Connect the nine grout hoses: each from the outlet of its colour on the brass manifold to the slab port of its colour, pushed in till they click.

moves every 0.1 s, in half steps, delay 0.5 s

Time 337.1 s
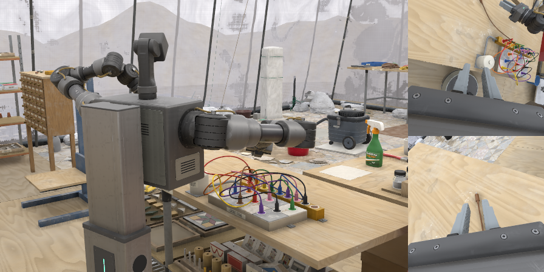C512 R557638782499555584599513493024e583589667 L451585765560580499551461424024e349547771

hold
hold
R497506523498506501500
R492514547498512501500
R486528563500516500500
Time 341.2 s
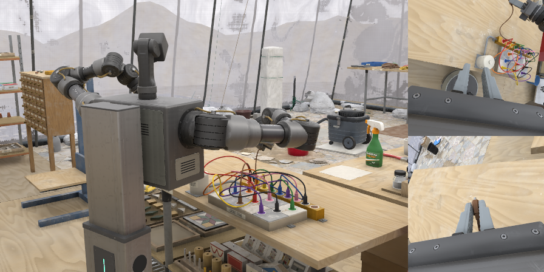C512 R562626774504561579581544462013e587588662 L451585765560580499551460424024e349547771

R525502411489534544500
R525502411489536544500
R525502411487536545500
R527502410486536543500
R527502410487536540500
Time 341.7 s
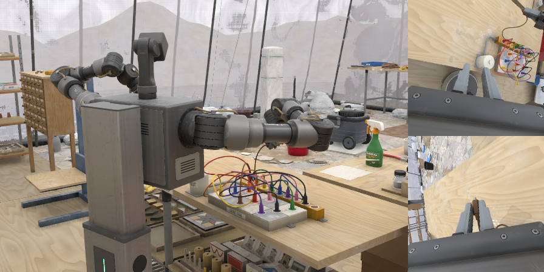C512 R569620752500567574547566441013e594584646 L451585765560580499551461424024e349547771

R525502411487536540500
R525502411487536540500
R525500411487538540500
R527502410486538539500
R526502408484538538500
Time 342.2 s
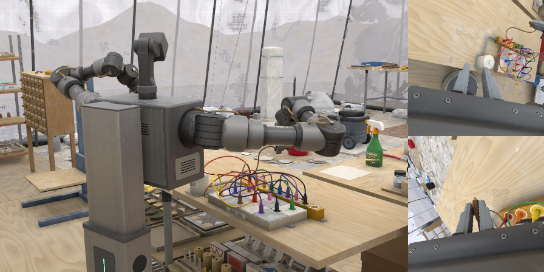C512 R575620731496573569502569427013e598584628 L451585765560580499551461424024e349547771

R528502408484538538500
R529500405485538535500
R530502402485538535500
R530500398484538533500
R531502395484540533500
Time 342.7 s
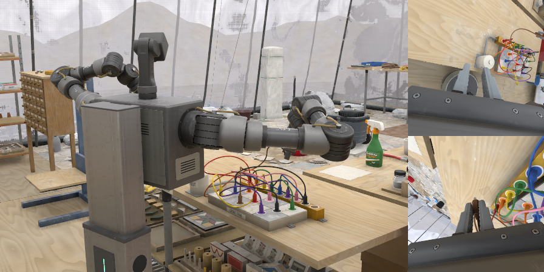C512 R581621709491577563457554428013e599582608 L451585765560580499551461424024e349547771

R530504393483538531500
R532516393485538530500
R531534395486534528500
R526570413488524518500
R519598437
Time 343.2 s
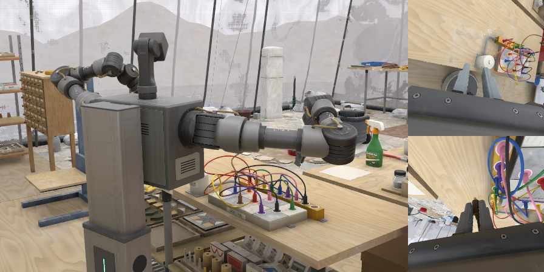C512 R588621683486582556421525444013e594578584 L451585765560580499551461424024e349547771

R510604467498504501500
R503588488500502500500
R499554498
R498522501
hold
